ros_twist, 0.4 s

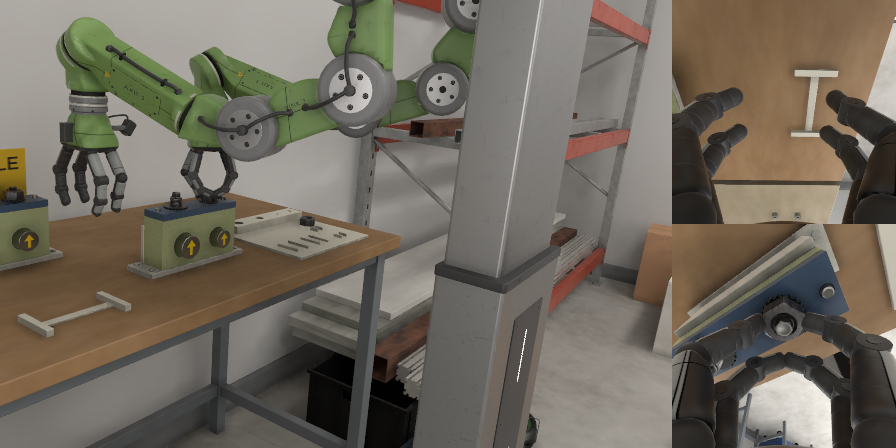R 497 64 140, -9 5 -100, -49 -87 0, 26, tips 18 -21 146, 18 21 146, -18 5 140, -18 -5 140. L 487 352 163, -1 0 -100, -100 -1 1, 70, tips 18 43 146, 18 -43 146, -18 -43 146, -18 43 147. Base. Camera -428 957 426, 54 -80 -25, -81 -58 9

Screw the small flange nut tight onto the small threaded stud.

right_twist: {linear: {x: 0.015, y: 0.015, z: -0.001}, angular: {x: 0.00, y: 0.00, z: -1.28}}
right_gripper: {position: 0.011}
right_thumb: {thumb_x: -0.001, thumb_y: 0.005, thumb_z: -0.001}
right_index: {index_x: 0.000, index_y: -0.004, index_z: -0.001}
right_middle: {middle_x: 0.000, middle_y: -0.001, middle_z: 0.005}
right_ring: {ring_x: 0.000, ring_y: 0.001, ring_z: 0.005}
left_twist: {linear: {x: 0.000, y: 0.000, z: 0.000}, angular: {x: 0.00, y: 0.00, z: 0.00}}
left_gripper: {position: 0.070}
left_thumb: {thumb_x: 0.000, thumb_y: 0.000, thumb_z: 0.000}
left_index: {index_x: 0.000, index_y: 0.000, index_z: 0.000}
left_middle: {middle_x: 0.000, middle_y: 0.000, middle_z: 0.000}
left_ring: {ring_x: 0.000, ring_y: 0.000, ring_z: 0.000}
cmd_vel: {linear: {x: 0.000, y: 0.000}, angular: {z: 0.000}}
